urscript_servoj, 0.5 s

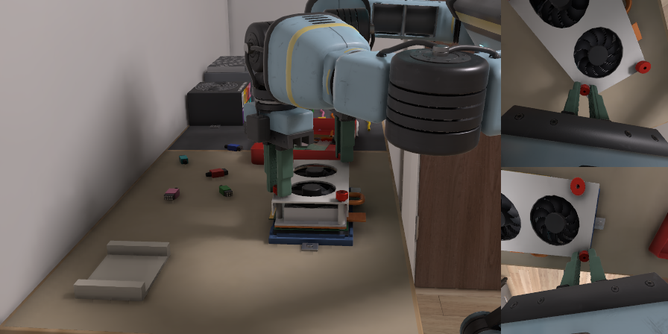R joints 127 17 -89 109 -86 90 -100, 419 -12 80, 0 0 -100, 22 -98 0, 16. L joints 122 33 -85 97 90 -95 99, 534 146 80, 0 0 -100, -58 82 0, 16. Torso joints 327. Base. Camera 537 1070 409, 4 -95 -31, -100 -3 -4
servoj([2.2098, 0.2953, -1.5619, 1.9106, -1.4957, 1.5780, -1.7474]) # right
rq_move(217) # right
servoj([2.1307, 0.5723, -1.4821, 1.6913, 1.5733, -1.6590, 1.7355]) # left
rq_move(217) # left
set_torso([0.327])
set_base([0.000, 0.000, 0.0000])

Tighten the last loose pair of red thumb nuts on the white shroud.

servoj([2.2196, 0.2974, -1.5923, 1.9078, -1.4882, 1.5490, -0.6468]) # right
rq_move(234) # right
servoj([2.1142, 0.5724, -1.4806, 1.6891, 1.5633, -1.6511, 0.6310]) # left
rq_move(234) # left
set_torso([0.333])
